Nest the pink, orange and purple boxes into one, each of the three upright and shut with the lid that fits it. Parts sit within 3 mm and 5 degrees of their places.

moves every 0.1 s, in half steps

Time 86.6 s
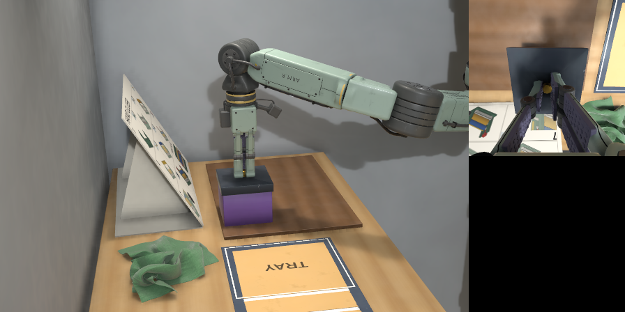C520 R504624573500600500513500401012e585583539

R500516500
R500510500
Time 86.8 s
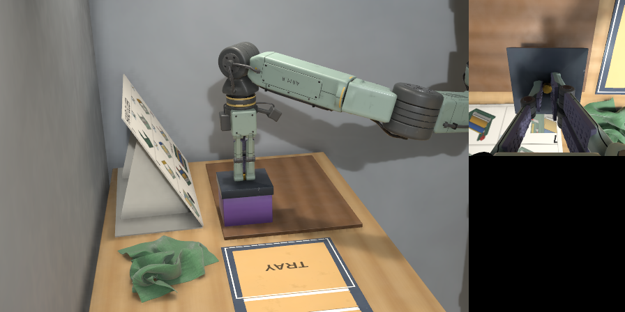C520 R505625573500600500513500401012e585584538

R500506500
R500502500
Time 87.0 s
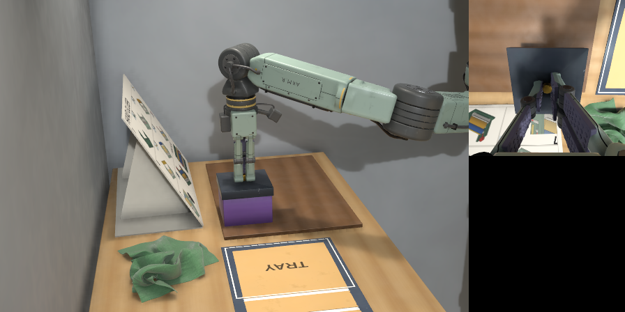C520 R505626573500600500513500401012e585584538

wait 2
R500500500500500500513
hold
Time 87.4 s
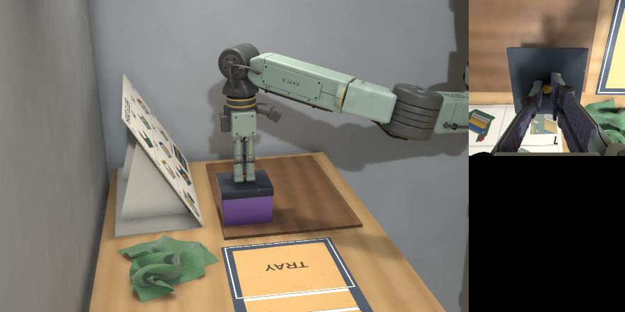C520 R505626573500600500513500401012e585584538

hold
hold
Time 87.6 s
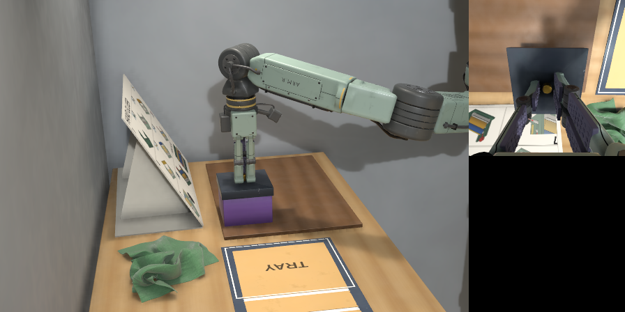C520 R505626573500600500513500401024e585584538

hold
hold
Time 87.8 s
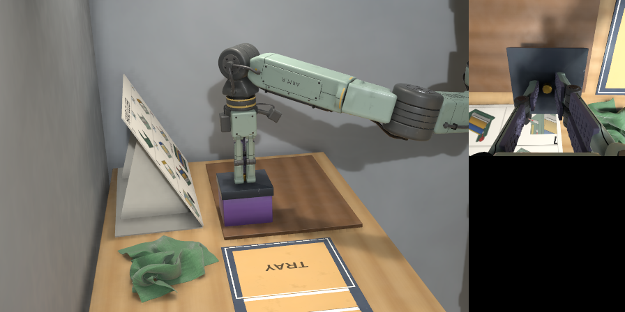C520 R505626573500600500513500401025e585584538

R502486499500500500540
R504458500500500500540
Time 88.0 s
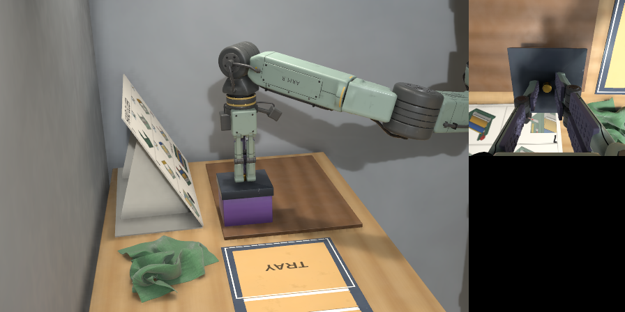C520 R505624573500600500513500401026e585584538

R514432503500500500540
R526420505500500500540
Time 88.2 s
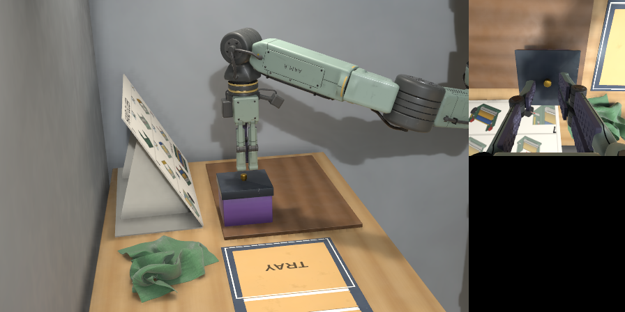C520 R507616574500600500513500401039e586580539

R536424506500500500540
R543432507500500500540
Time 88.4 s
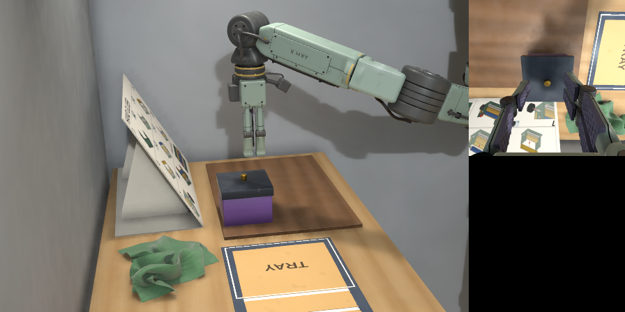C520 R511608574499600500513500401056e588576538

R541448508500500500540
R534462506499500498540
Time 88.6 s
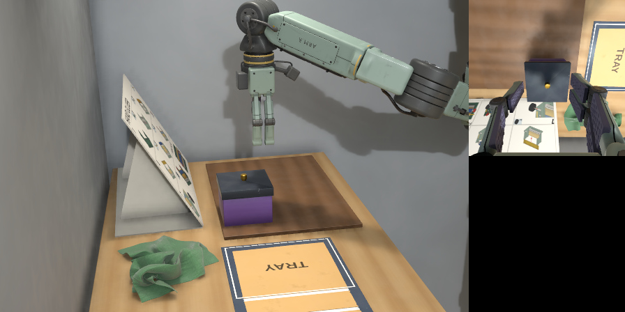C520 R515603575499600500513500401074e591573537

R521480505501500497540
R509492501502500499540
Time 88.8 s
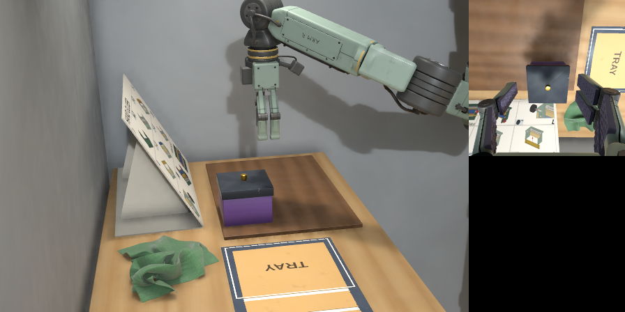C520 R517601576500600500513500401092e592572537

R502498499500500500532
hold
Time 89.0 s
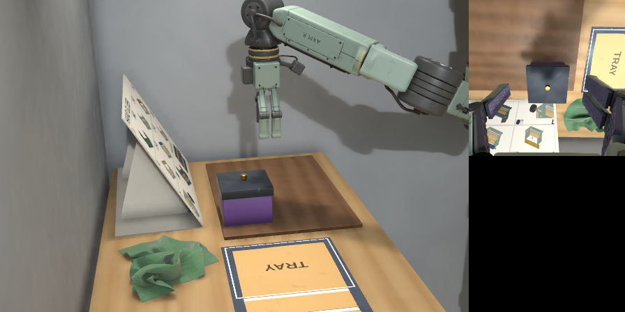C520 R517601576500600500513500401109e592572537

hold
hold
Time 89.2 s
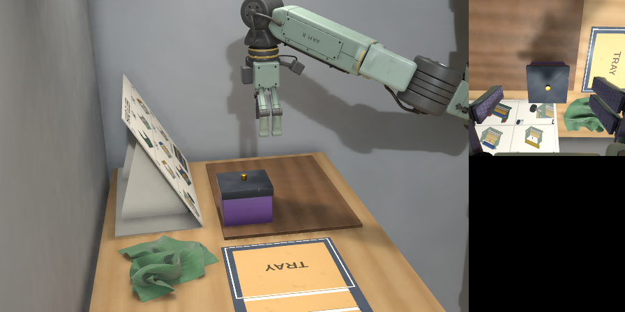C520 R517601576500600500513500401120e592572537

hold
hold
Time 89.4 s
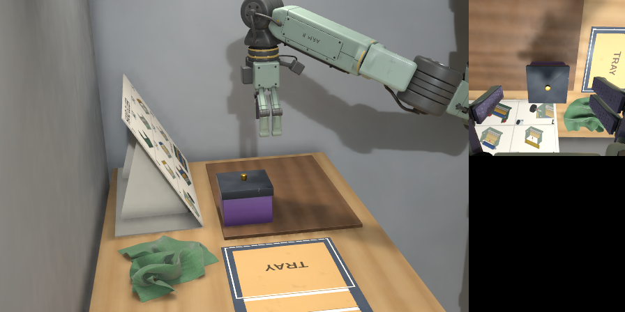C520 R517601576500600500513500401119e592572537

hold
hold
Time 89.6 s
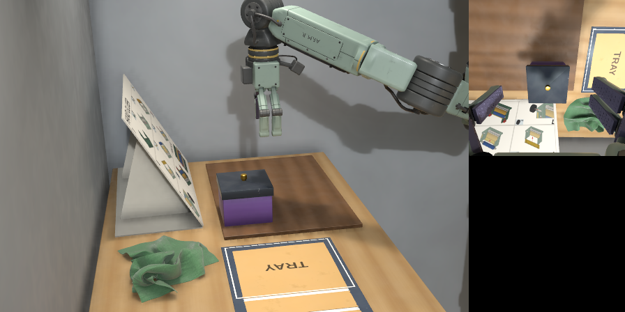C520 R517601576500600500513500401119e592572537

hold
hold
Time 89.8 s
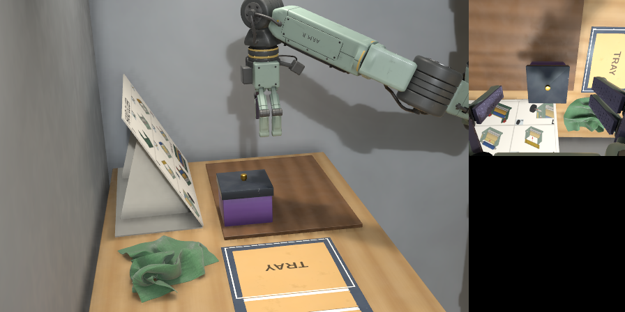C520 R517601576500600500513500401119e592572537

hold
hold
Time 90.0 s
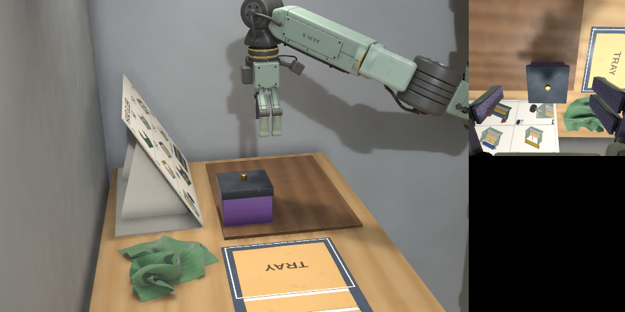C520 R517601576500600500513500401119e592572537

done
